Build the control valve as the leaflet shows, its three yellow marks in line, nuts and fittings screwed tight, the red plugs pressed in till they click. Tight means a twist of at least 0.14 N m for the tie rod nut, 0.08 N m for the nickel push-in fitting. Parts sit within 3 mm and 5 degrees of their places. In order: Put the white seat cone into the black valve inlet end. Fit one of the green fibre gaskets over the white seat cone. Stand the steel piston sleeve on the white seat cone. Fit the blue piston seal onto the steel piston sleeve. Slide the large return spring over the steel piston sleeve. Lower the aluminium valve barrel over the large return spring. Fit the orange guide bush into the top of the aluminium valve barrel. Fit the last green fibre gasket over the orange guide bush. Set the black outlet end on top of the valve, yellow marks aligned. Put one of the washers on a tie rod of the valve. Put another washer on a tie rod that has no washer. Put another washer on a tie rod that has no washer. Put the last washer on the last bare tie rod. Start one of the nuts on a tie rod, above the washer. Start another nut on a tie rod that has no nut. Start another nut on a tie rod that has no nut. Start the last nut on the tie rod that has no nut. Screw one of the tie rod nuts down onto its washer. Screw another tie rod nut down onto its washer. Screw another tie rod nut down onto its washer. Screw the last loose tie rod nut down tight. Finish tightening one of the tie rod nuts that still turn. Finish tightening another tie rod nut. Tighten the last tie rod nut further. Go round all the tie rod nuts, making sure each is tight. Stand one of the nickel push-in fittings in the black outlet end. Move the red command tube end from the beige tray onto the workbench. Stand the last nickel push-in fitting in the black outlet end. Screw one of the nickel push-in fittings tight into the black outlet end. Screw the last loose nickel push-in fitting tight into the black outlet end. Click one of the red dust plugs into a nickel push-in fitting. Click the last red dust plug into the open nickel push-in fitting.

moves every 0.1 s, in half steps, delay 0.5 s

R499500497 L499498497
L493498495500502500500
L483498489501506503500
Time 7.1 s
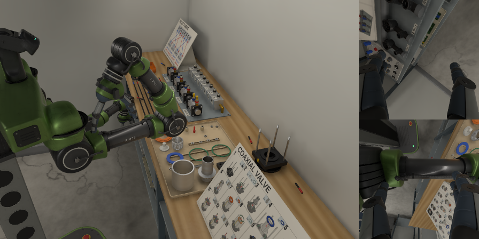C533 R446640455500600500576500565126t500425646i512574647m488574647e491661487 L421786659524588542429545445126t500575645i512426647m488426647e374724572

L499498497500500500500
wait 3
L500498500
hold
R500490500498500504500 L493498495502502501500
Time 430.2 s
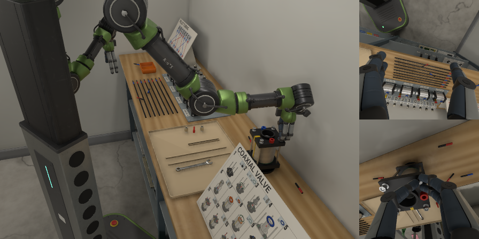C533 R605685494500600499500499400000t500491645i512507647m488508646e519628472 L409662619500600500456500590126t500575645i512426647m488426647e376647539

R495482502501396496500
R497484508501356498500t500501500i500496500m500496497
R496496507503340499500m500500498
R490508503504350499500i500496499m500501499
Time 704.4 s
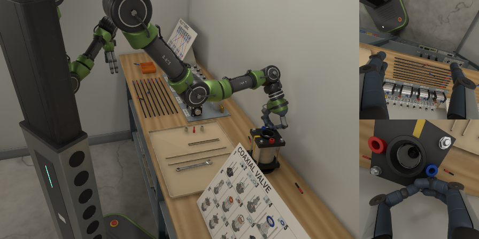C533 R601689513500600501441499581000t500492629i512501626m488513631e511630492 L409662619500600500456500590126t500575645i512426647m488426647e376647539

R498500499500502500500t500512491i500496497m500486492
R496500499500508500500t500514490i500495497m500485492
R496500501501514498500t500515488i500494496m500483490
R496498501500514500500t500516488i500494496
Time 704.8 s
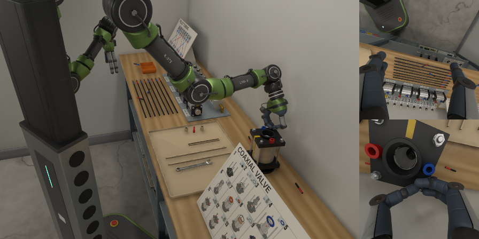C533 R601688514500600500448500585000t500492629i512502627m488513631e513628493 L409662619500600500456500590126t500575645i512426647m488426647e376647539

Ri500494496m500482490
R498498499500504500500
hold
hold
R496498501500520500500t500514490i500496497m500483491
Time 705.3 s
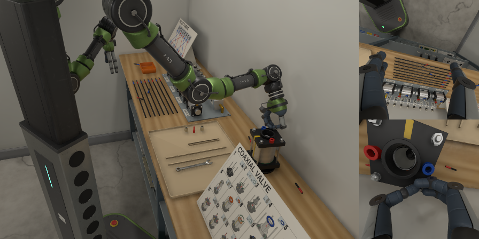C533 R601688514500600500452500588000t500492629i512500627m488513631e513628493 L409662619500600500456500590126t500575645i512426647m488426647e376647539

R496498501500542500500t500511493i500498499m500486493
R495498502500558500500t500507496i500501501m500489495
R496498505500562500500
R497500503500548500500t500509495i500499500m500488494
Rt500508495i500499499
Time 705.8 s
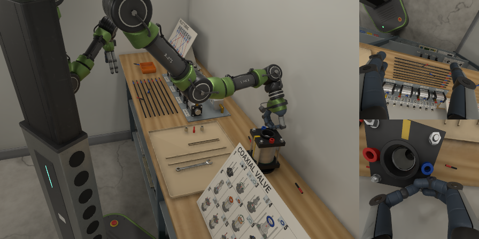C533 R601688514500600500454500589000t500492629i512500627m488513631e514628493 L409662619500600500456500590126t500575645i512426647m488426647e376647539

Rt500510494i500498498m500487493
Rt500512493i500497498m500486492
Rt500513491i500496497m500484491
Rt500515489i500495496m500483489
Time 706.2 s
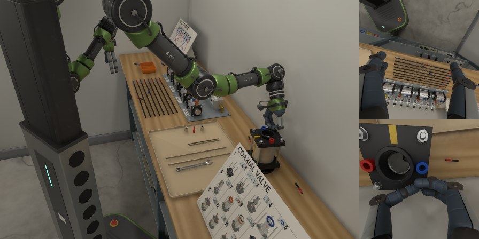C533 R600688514500600500477500597000t500492629i512501628m488512631e518624495 L409662619500600500456500590126t500575645i512426647m488426647e376647539

R498500499500500500500t500516488i500494496m500482489
R497500501500506500500
R496500501500514500500i500494496
Rm500481488
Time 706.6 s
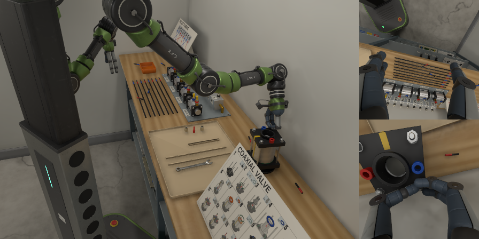C533 R600688514500600500489500599000t500492629i512500627m488512631e520622496 L409662619500600500456500590126t500575645i512426647m488426647e376647539

hold
hold
hold
hold
R496498501500516500500
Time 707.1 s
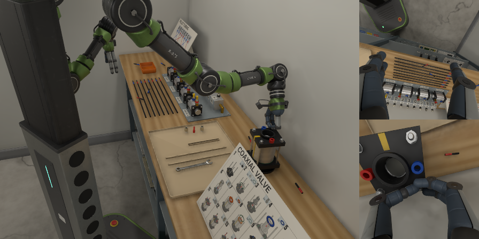C533 R600688514500600500492500600000t500492629i512499627m488513631e521621496 L409662619500600500456500590126t500575645i512426647m488426647e376647539

R496498501500532500500
R497498501500544500500
R497500503500546500500
R497498501500536500500t500515490i500496497m500482489
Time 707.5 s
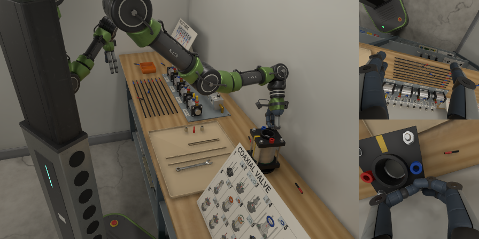C533 R600688514500600500496500600000t500492629i512499627m488513631e521621496 L409662619500600500456500590126t500575645i512426647m488426647e376647539

Rt500514491
Rt500515490
Rt500513492m500483490
Rt500514490m500482488
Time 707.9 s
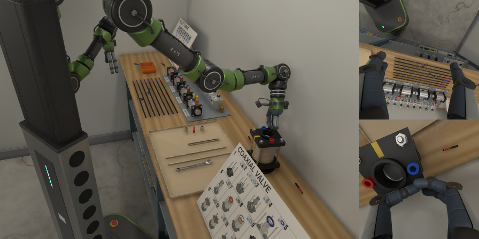C533 R600688515500600500511500599000t500492629i512499627m488513631e523618497 L409662619500600500456500590126t500575645i512426647m488426647e376647539

Rt500516489i500494496m500481488
Rt500512492i500496497m500485491
R496500499500494500500t500504498i500498499m500494498
R496500499500486500500t500499500i500501500m500501500
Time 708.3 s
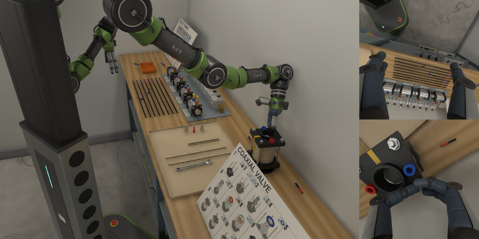C533 R600688515500600500524500597000t500492629i512499627m488513631e527615498 L409662619500600500456500590126t500575645i512426647m488426647e376647539

R497498497500472500500t500498500i500502500m500502500
R496498494500456500500t500496500i500504500m500504500
R496496492500434500500t500495500i500505500m500505500
R496496492500414500500t500495500i500511502
R499494489501402498500t500496500i500511502m500500499
R502494488501396498500i500509502m500498499
